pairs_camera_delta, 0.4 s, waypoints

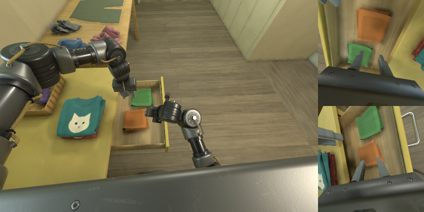R -45 40 714, -43 7 90, 89 20 41, 34. L -166 -55 749, 1 50 86, -100 6 -2, 43. Base. Head -6 57. Camera 1456, 0 -54 -84

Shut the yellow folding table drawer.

R: position x=+3 y=-2 z=+1 rotation rx=+0.1 ry=+0.1 rz=+0.0 | L: position x=+0 y=-1 z=+1 rotation rx=-0.1 ry=+0.2 rz=-0.1 | base forward=+0 left=+0 turn_left=+0.0 | head pan=+0.1 tilt=-0.1
